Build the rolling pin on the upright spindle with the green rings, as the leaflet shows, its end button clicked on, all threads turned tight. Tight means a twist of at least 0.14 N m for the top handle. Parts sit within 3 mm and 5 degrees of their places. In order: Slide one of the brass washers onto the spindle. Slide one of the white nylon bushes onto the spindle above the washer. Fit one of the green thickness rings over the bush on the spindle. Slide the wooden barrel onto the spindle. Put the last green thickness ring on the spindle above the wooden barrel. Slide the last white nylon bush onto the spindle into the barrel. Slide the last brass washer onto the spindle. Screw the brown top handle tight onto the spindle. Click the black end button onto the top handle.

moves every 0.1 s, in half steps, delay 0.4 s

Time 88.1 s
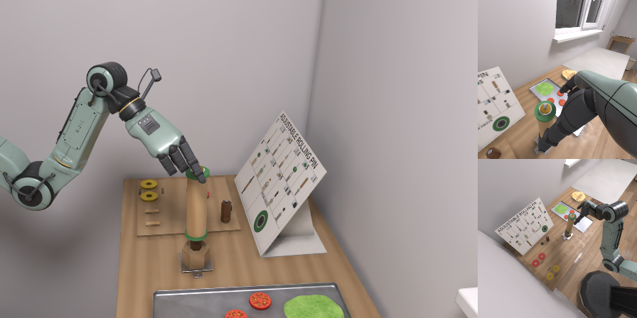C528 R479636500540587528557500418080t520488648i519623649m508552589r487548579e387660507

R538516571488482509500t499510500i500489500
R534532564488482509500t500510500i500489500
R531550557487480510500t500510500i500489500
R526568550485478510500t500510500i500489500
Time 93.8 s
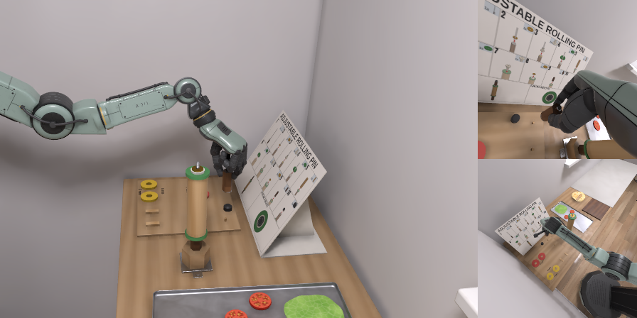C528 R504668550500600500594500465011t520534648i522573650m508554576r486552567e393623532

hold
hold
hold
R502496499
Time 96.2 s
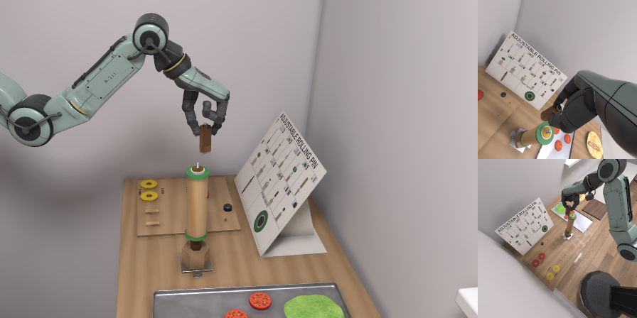C528 R489618511501600500597499525011t520534648i522573650m508554576r486552567e393615504

R500500500
hold
hold
R502502499
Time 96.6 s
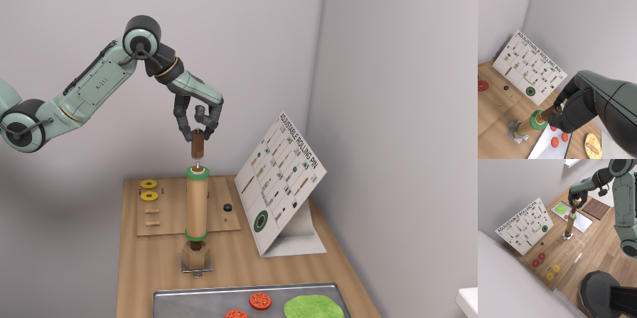C528 R485618503501600500595499531011t520534648i522573650m508554576r486552567e392616498

R502504499499500503500
R503506501
R503508501499500503500
R500510500
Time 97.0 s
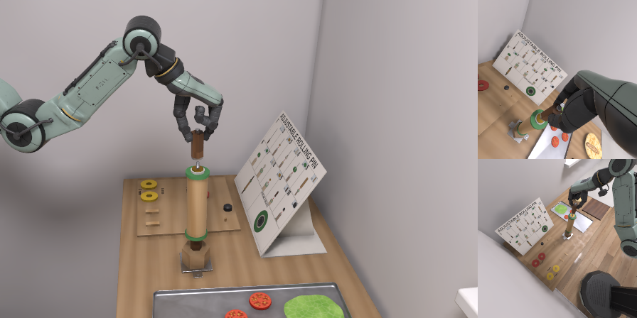C528 R485618503500600500595500531011t520534648i522573650m508554576r486552567e392616498

R500508500
R500510500
R500510500
R498510501
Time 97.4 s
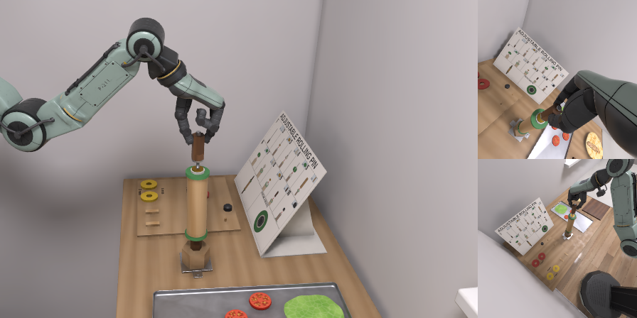C528 R486620503498600499595502531011t520534648i522573650m508554576r486552567e392615498

R496508501501500497500
R496506500
R496506500
hold
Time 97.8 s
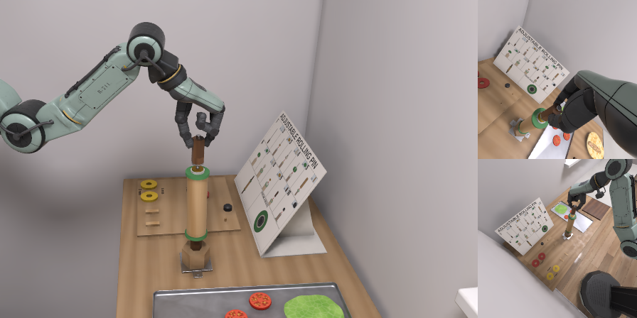C528 R486622503498600499595502531011t520534648i522573650m508554576r486552567e392616498

R498502501
hold
R500502500
hold
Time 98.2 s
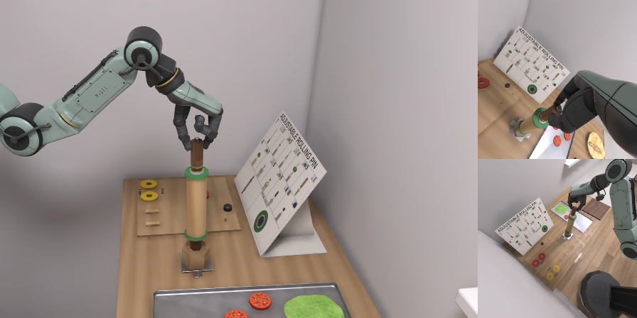C528 R485624503500600500595500531011t520534648i522573650m508554576r486552567e390618498

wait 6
Rt504519495i502484495
hold
hold
R500502500500506500500
R500502500500538500500t503517496
R501502502500572500500t502516496i502485495
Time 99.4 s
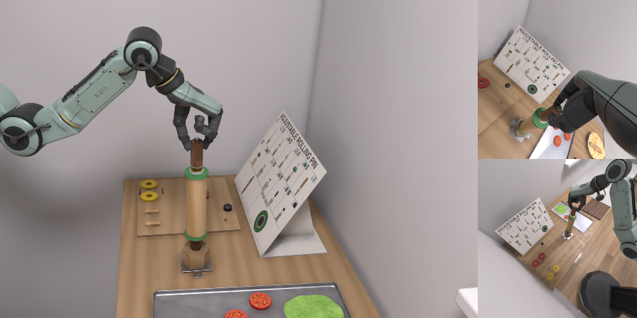C528 R485624503500600500595500531011t520534648i521573650m508554576r486552567e390618498

R500502504500590500500t502515496
R499502503498594501500i502486496
R501502502498592501500
R501502502497592499500
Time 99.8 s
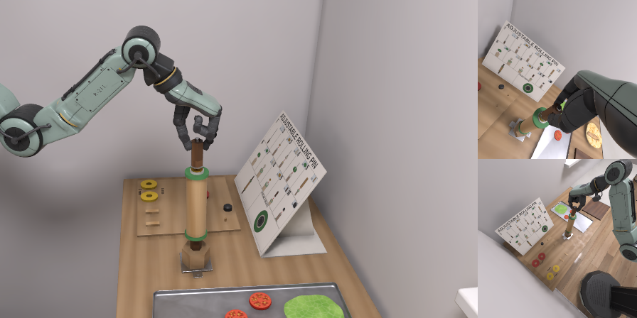C528 R485624503500600500599500512010t521535648i521574650m508554576r486552567e389619500

R501502502496590501500
R501502502496588501500t502514497i502487496
R501502502498564501500t501506498i501493498
R501502502498530501500t500499500i500499500
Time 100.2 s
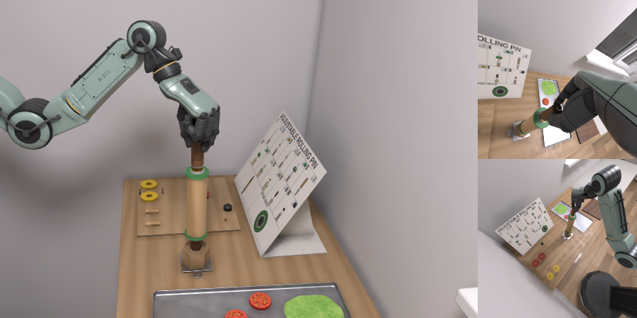C528 R485624503500600502584501446011t520535648i521574650m508554576r486552567e389620511

R500502500498510501500i500501500
R500500500498504501500
R501500502500480500500t501500500i500501500
R501500502500442500500t501499500i500501500
